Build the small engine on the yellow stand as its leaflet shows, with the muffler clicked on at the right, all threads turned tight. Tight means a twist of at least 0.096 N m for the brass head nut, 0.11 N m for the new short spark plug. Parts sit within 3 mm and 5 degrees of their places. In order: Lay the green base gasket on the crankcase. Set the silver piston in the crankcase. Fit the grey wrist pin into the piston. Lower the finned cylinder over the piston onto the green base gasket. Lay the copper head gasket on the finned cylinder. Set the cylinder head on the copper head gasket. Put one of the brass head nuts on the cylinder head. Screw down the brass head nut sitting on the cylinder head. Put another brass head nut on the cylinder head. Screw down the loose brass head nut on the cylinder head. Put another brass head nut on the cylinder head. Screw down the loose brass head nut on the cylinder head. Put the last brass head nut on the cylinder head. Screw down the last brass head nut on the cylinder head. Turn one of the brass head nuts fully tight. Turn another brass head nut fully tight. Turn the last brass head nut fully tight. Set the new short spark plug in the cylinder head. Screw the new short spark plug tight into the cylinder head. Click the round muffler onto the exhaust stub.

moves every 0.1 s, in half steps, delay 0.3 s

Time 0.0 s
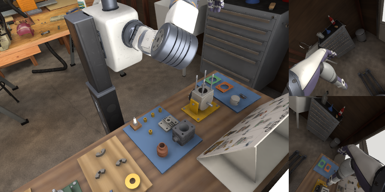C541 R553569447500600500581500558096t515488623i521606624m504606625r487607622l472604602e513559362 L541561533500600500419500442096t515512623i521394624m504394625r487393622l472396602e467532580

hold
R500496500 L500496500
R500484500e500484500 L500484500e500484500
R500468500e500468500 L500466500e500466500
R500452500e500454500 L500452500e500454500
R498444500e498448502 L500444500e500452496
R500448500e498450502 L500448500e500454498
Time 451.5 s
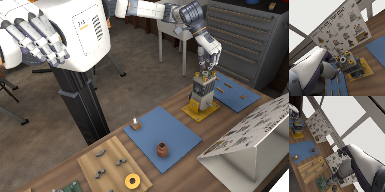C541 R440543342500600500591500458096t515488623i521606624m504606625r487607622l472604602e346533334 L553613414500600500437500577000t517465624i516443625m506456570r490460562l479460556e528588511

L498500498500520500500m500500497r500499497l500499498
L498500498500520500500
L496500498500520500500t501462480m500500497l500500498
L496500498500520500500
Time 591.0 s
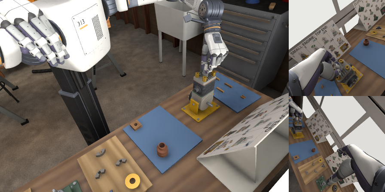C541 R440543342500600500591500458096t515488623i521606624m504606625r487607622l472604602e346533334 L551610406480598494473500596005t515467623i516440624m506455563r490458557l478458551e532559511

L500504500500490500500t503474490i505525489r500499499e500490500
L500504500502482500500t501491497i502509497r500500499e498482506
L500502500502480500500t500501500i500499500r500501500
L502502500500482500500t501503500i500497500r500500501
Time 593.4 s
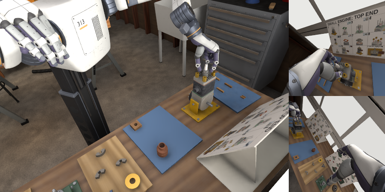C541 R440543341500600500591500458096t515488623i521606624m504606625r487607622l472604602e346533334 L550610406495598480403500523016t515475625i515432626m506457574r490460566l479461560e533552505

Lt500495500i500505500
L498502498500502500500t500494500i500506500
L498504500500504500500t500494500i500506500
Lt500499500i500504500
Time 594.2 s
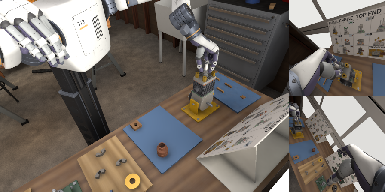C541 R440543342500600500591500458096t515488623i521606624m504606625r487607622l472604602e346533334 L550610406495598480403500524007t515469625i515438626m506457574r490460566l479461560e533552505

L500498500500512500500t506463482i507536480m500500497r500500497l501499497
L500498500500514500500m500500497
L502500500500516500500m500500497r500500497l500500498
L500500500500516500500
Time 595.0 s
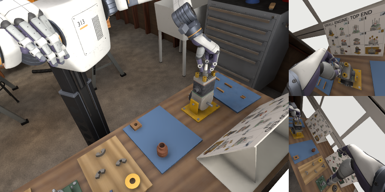C541 R440543341500600500591500458096t515488623i521606624m504606625r487607622l472604602e346533334 L550610406492598481408500539004t513467624i516439625m507456567r490460559l479460553e532553508

L500500500500516500500
L500498500500516500500
L500498498500516500500m500499499r499499499l500499499
L500498498500516500500e498492508
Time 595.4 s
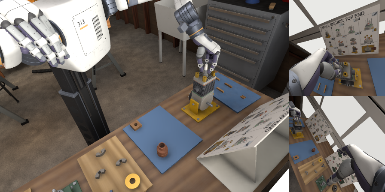C541 R440543342500600500591500458096t515488623i521606624m504606625r487607622l472604602e346533334 L550610406490598482413500549004t514467624i516439625m507456564r490459557l478459551e532553510

L500498500500516500500
L500498498500516500500
L500498498500516500500
L500498498498516500500
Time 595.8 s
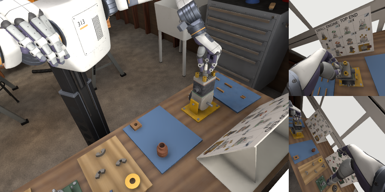C541 R440543342500600500591500458096t515488623i521606624m504606625r487607622l472604602e346533334 L550610406488598484419500559005t514467624i515439625m507455563r490458556l478458551e532553511

L500498498498516500500
L500498498500516500500
L500498498500516500500
L500498498500516500500
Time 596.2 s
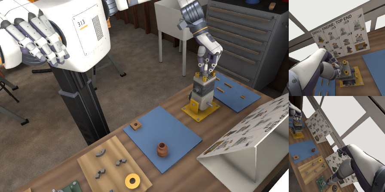C541 R440543342500600500591500458096t515488623i521606624m504606625r487607622l472604602e346533334 L550610406486598485426500568005t514467624i516440625m507455563r490458556l478458551e531554512

L500498498500516500500
L500498498500516500500
L500498498500514500500
L500498498500510500500
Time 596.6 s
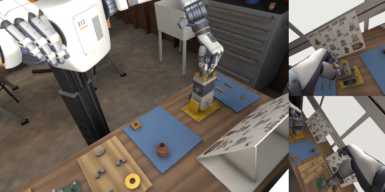C541 R440543342500600500591500458096t515488623i521606624m504606625r487607622l472604602e346533334 L550610406484598487434500576005t514467624i516440625m507455563r490458556l478458550e531554513

hold
hold
L500500500500490500500t507468485i506531484r500499500
L500500500500480500500t503486495i502514495
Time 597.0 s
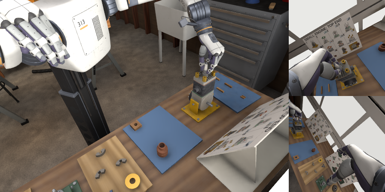C541 R440543342500600500591500458096t515488623i521606624m504606625r487607622l472604602e346533334 L550610406483598488440500580005t514467624i516440625m507455563r490458556l478458551e531555513

L500498500500480500500t500501500i500499500r500501500e500490496
L500496500500484500500t500503500i499497500r500501500
L500494502500486500500t501504500i500496500
L500492502500488500500t501509500i500490500m500501504r500501504l500501503
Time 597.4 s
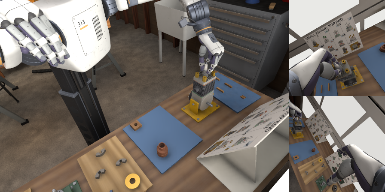C541 R440543342500600500591500458096t515488623i521606624m504606625r487607622l472604602e346533334 L550610406485598486433500574007t514469624i515439625m507455563r490457556l478458550e531554513

Lt501507500i500493500
Lt501504500m500502507r500502504l501502506
Lm500501507r500501505l501501503
Lm499500506l501502503
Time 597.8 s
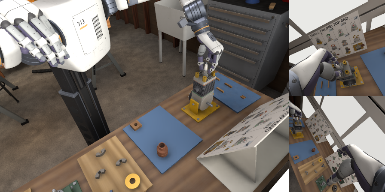C541 R440543342500600500591500458096t515488623i521606624m504606625r487607622l472604602e346533334 L551609406486598485427500569017t514475624i515431626m507456565r490459558l478459552e531553513

Lt500499500i500501500m499499504r500500504l500501504
L500504500500496500500t501489498i501510498m500499501r500499502l500500502
L500508500500494500500t500496500i500503500m500499501r500499502l500500502
L500508500500498500500t501489497i501511497m500500499r500499500l501500500
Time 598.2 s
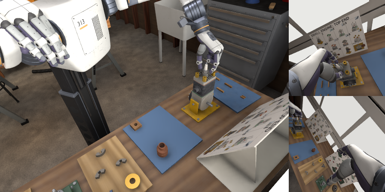C541 R440543341500600500591500458096t515488623i521606624m504606625r487607622l472604602e346533334 L551609406486598485427500569019t515477624i515429625m506457573r490460564l479461558e531553513

L500504500500504500500t499503501i499498501m500500501r500500501l501500501
Li499497501
Lt499505502i499495502
Li500498500
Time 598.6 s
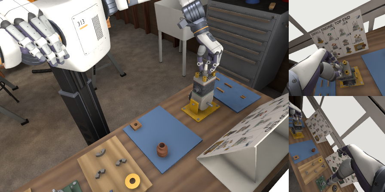C541 R440543341500600500591500458096t515488623i521606624m504606625r487607622l472604602e346533334 L551610406486598485426500568008t516470623i516437624m506457573r490459566l479461559e531553513

Lt500501500
Lt500492500i500506500
Lt500493500i500505500
L500502502500502500500t500494500i500505500
Lt500499500i500506500
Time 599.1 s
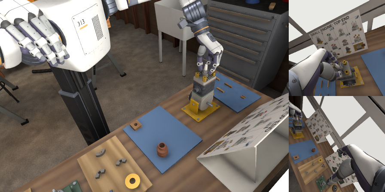C541 R440543341500600500591500458096t515488623i521606624m504606625r487607622l472604602e346533334 L551610406486598485427500568015t515474625i515433625m506456574r490460566l479461560e531554513

L500502500500502500500t500497499i500502499
Lt502483494i503516494m500500498r500500498l500500499
L500502500500502500500t503469487i505528487m500500497r500500497l500500497
L500500500500508500500t505461481i507536481m500500497r500500497
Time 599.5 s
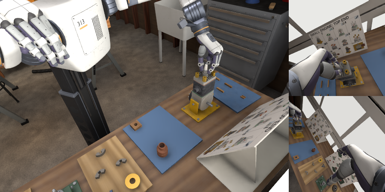C541 R440543341500600500591500458096t515488623i521606624m504606625r487607622l472604602e346533334 L551610406486598485428500569007t515469625i515438626m506456574r490460566l479461560e531554513

L500498498500512500500t505463481m500500497r500500497l501500497
L502498498500514500500i506536480m500500497r500500497
L502498498500516500500m500500497r500500497l501499498e500498498
L502498498500516500500m500500497r500500497l500500498
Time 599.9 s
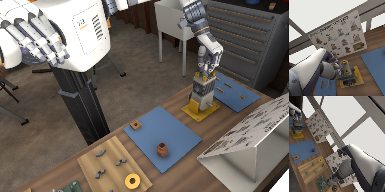C541 R440543342500600500591500458096t515488623i521606624m504606625r487607622l472604602e346533334 L550610406485598486430500572004t515466624i517439625m506456571r490460563l479461557e531554513

L500498498500516500500
L500498498500516500500m500500497r500499497l500500498
L500498498500516500500
L500498498500516500500m500500497r500499498l500499498
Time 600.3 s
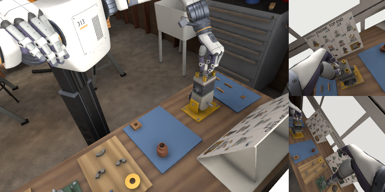C541 R440543342500600500591500458096t515488623i521606624m504606625r487607622l472604602e346533334 L550610406484598488438500579004t515466624i516439625m506456568r490460560l479461554e531554513

L500498498500516500500
L500498498500516500500m500499498r500499499l500499499
L500498498500516500500
L500498498500516500500
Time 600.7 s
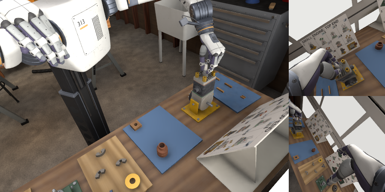C541 R440543342500600500591500458096t515488623i521606624m504606625r487607622l472604602e346533334 L551610406482598490449500586004t515466624i516439625m507456564r490459557l479460552e531556513

L498498498500516500500r499499499l500499499e502504492
L498498498500516500500
L500498498500516500500
L498498498500516500500
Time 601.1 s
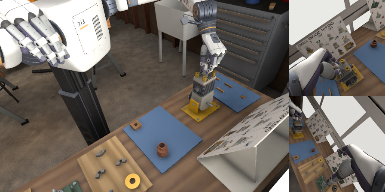C541 R440543342500600500591500458096t515488623i521606624m504606625r487607622l472604602e346533334 L550610406481598492459500591004t515466624i516439625m507455563r490458557l478459551e532557512

L498498498500514502500
hold
L498498498500504500500
hold
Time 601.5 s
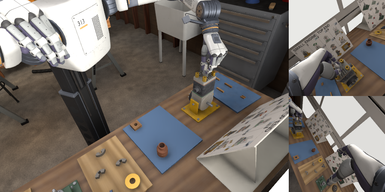C541 R440543342500600500591500458096t515488623i521606624m504606625r487607622l472604602e346533334 L550610406481598494468500595004t515466624i516439625m507455563r490457556l478458551e532559511

hold
L500498498500490500500t504471488i505528487
L500498500500480500500t501490497i501510497
L500498500500478500500t500501500i500499500e498480506
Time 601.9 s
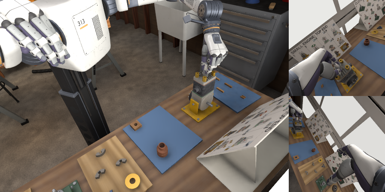C541 R440543342500600500591500458096t515488623i521606624m504606625r487607622l472604602e346533334 L550610406480598494471500596004t515466624i516439625m507455563r490457556l478458551e532559511

L502498500500482500500t501503500i500497500
L502494500500486500500t501504500i500495500
L500490502500490500500t501509500i499490500m500502503r500500503l500502504
Lt501509499i499494500m500503505r500501504l500501503
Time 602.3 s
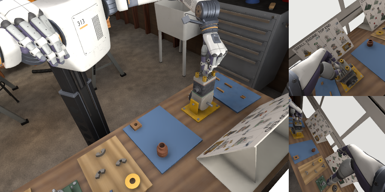C541 R440543341500600500591500458096t515488623i521606624m504606625r487607622l472604602e346533334 L551610406481598492459500591008t514470625i516438625m507455563r490457556l478458551e532556512

Lt501504500m500501509r500502507l501502505
Lm500500506r500501504l501501503
Lt500499500r500499503
L500502500500498500500t500499500m500499503r500501504l500500504
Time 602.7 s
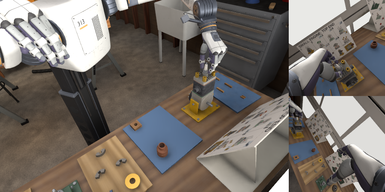C541 R440543342500600500591500458096t515488623i521606624m504606625r487607622l472604602e346533334 L551609406481598491455500589019t515478624i515430625m507458569r490459560l478460554e531555513

L500504500500496500500t500489498i501510498m500499502r500501502l501500502
L500508500500488500500t500497500i500503500m499499502r500501502l501500502
L500504502502464500500t501489497i502511497m499500500r500500499
L498498502502440500500t500503501i500498501m500500501r500500501l500500501e500498500
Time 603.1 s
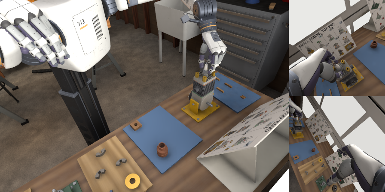C541 R440543341500600500591500458096t515488623i521606624m504606625r487607622l472604602e346533334 L551609406481598490454500589018t515477624i515430625m507457573r490460565l478461558e531555513

L498492502500426500500i499497501
L498496502498420500500t500501501i499499501
L498500502500420498500t500501500i500498500
L496506500500424498500t500501500i500499500e507490448
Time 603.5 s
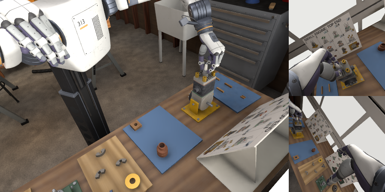C541 R440543341500600500591500458096t515488623i521606624m504606625r487607622l472604602e346533334 L550609406485598486431499572010t515471624i516435625m506457574r490460566l479461559e531555513

L498506498500448500500
L500502498500476500500
hold
hold
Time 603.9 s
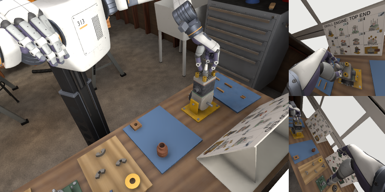C541 R440543342500600500591500458096t515488623i521606624m504606625r487607622l472604602e346533334 L550610406495598480403500526013t515473624i515433625m507456574r490460566l479461560e533553505

L500502502t500496500i500504500
L500504500500502500500
L500504498500504500500t500496500i500505500
Lt500496500i500505500
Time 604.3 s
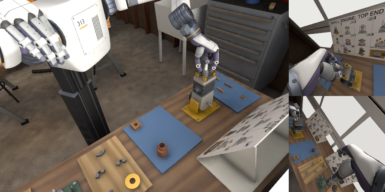C541 R440543342500600500591500458096t515488623i521606624m504606625r487607622l472604602e346533334 L551610406496598480402500521013t515473624i515434625m507456574r490460566l479461560e533553504

Li500505500
L500500502500502500500t500494498i501507498
L500500500500506500500t502480493i504521492m500500497r500500497l500500498
L500500500500512500500t504467485i507532483l501500497
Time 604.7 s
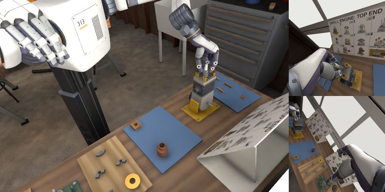C541 R440543341500600500591500458096t515488623i521606624m504606625r487607622l472604602e346533334 L551610406496598480403500523007t515469624i515438626m507456574r490460566l479461560e533553505

L500500500500516500500t504464482i507535480m500500497r500500497
L500498500500516500500t504464482i507536480m500500497r500500497l501499497
L500498500500516502500m500500497r500500497
L500498500500516500500m500500497r500500497l500500498
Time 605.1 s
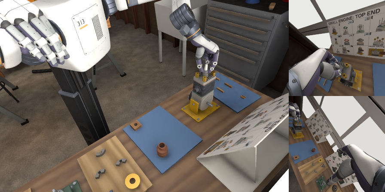C541 R440543341500600500591500458096t515488623i521606624m504606625r487607622l472604602e346533334 L551610406494598480404500528004t515468624i516440625m507456572r490460564l479461557e533554506

L500498500500516500500m500500497r500499497l500500498
L500498500500516500500
L500498498500516500500m500500497r500499497l500499498
L500498498500516500500
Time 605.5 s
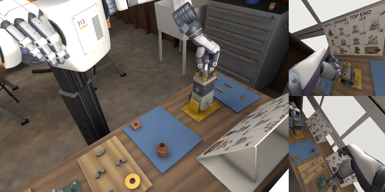C541 R440543341500600500591500458096t515488623i521606624m504606625r487607622l472604602e346533334 L551610406492598481409500540004t515467624i516440625m507456568r490460560l479460554e532554509

L500498500500516500500t505464482m500500497r500499498l500499498
L500498500500516500500
L500498498500516500500
L500498498500516500500m500499499r499499499e498492508
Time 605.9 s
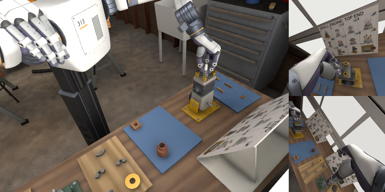C541 R440543342500600500591500458096t515488623i521606624m504606625r487607622l472604602e346533334 L551610406490598482413500549004t515467624i516440625m507456565r490459557l478459552e532554510

L500498500500516502500
L498498498500516500500
L498498498500516500500
L498498500498516500500
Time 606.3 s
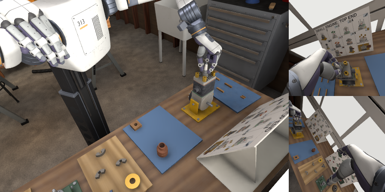C541 R440543342500600500591500458096t515488623i521606624m504606625r487607622l472604602e346533334 L551610406488598484419500559004t515467624i516440625m507455563r490458556l478459551e532554512

L500498500498516500500
L500498498500516500500
L500498498500516500500
L498498498500516500500
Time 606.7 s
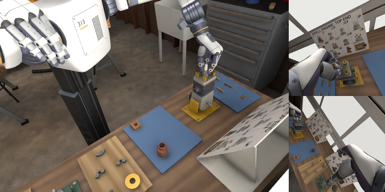C541 R440543342500600500591500458096t515488623i521606624m504606625r487607622l472604602e346533334 L551610406486598485427500569005t514467624i516440625m507455563r489458556l478459551e531555513

L500498500500516500500
L498498498500514500500
L498498500500510500500
hold
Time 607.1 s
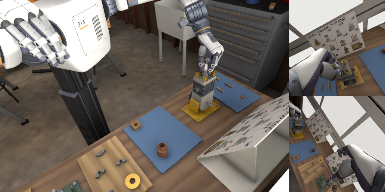C541 R440543342500600500591500458096t515488623i521606624m504606625r487607622l472604602e346533334 L551610406484598487436500577005t514467624i516440625m507455563r489458556l478459551e531555513

hold
hold
L498498500500490500500t505472488i505528487
L500500500500480500500t502490497i502510497
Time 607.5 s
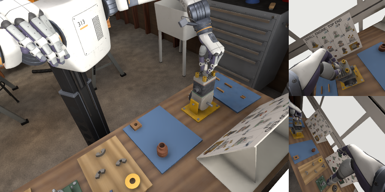C541 R440543341500600500591500458096t515488623i521606624m504606625r487607622l472604602e346533334 L551610406484598487439500579005t514467624i516440625m507455563r489458556l478459551e531556514

L500498502500480500500t500501500i500499500
L500496502500484500500t500503500i499497500e500488494
L500494500502486500500t501505500i499496500
L500492500502490500500t501509500i499491499m500502503r500500503l500500503
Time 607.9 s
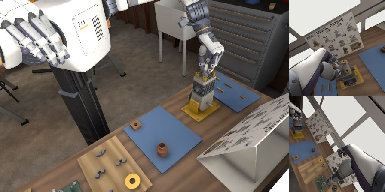C541 R440543342500600500591500458096t515488623i521606624m504606625r487607622l472604602e346533334 L551610406485598486432500573006t514468624i516438626m507455563r489458556l478459551e531555513

L500494502500494500500t501507500i500493499m500503505r500501504l500501503
Li500496500m499501509r501502507l501502506
Lt500501500r500500504l501501503
Lm500499505r500500504l500500503
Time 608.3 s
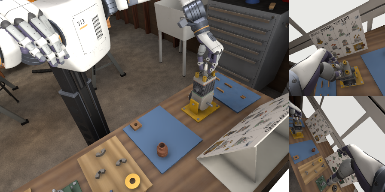C541 R440543341500600500591500458096t515488623i521606624m504606625r487607622l472604602e346533334 L551609406486598485426500568018t515476624i515430625m507457566r490458559l478459553e531553513

Lt500496500i500504500m500499503r500501504l500500503
L500506500500496500500t501491499i501509498m500500501r500501502l501501502
L498510500500486500500t500497500i500503500m500500501r500500502l501501502
L496506500502454500500t501490498i501511497m500500499r500500499l501500500e507532480
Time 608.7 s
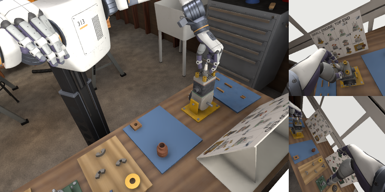C541 R440543341500600500591500458096t515488623i521606624m504606625r487607622l472604602e346533334 L551609406486598485426500567018t515477624i515430625m506457573r490459564l478460558e531553513

L496498500502418500500t499502501i499498501m500500501r500500501l500500501e511542462
L496498500500394500500i499497501
L496500500500388498500t500505501i499496501e510506410
L496502498500420498500
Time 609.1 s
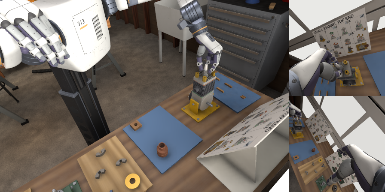C541 R440543342500600500591500458096t515488623i521606624m504606625r487607622l472604602e346533334 L550610406489598483414499550008t516469623i516436624m506457573r490460565l479461559e532558509

L498500498500464498500t500501500
hold
hold
hold
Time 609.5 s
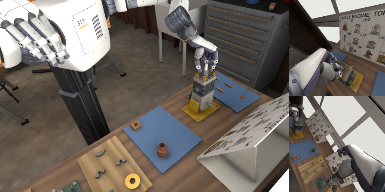C541 R440543341500600500591500458096t515488623i521606624m504606625r487607622l472604602e346533334 L550610406502598479401500490014t515474624i515432626m506457574r490460567l478461560e534559496

hold
hold
hold
L500500498
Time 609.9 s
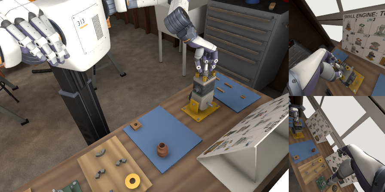C541 R440543342500600500591500458096t515488623i521606624m504606625r487607622l472604602e346533334 L550610406503598479401500488015t515474624i515432626m506457574r490460567l478461560e534559496

hold
L500500500
hold
Lt500495500i500506500
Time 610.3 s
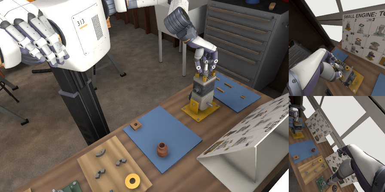C541 R440543342500600500591500458096t515488623i521606624m504606625r487607622l472604602e346533334 L550610406503598479401500488015t515474624i515432626m506457574r490460567l478461560e534559496

hold
L500502500500502500500t500495500i500506500
Lt500496500i500502500
L500502502500502500500t500496500
Lt501490497i502513496m500500499r500500499l500500499
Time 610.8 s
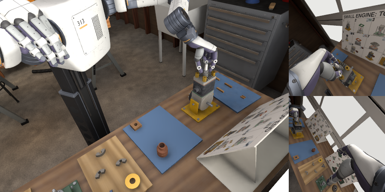C541 R440543341500600500591500458096t515488623i521606624m504606625r487607622l472604602e346533334 L550610406502598479401500489008t515470624i515437626m506457574r490460567l478461560e534559496

L500502500500504500500t502476491i505527489m500500497r500500497l501500497
L500500500500508500500t504465482i508538479
L500500500500514500500t504465482m500500497r500500497l501499497
L500500500500516500500t504464482i508538479m500500497r500500497l501499497
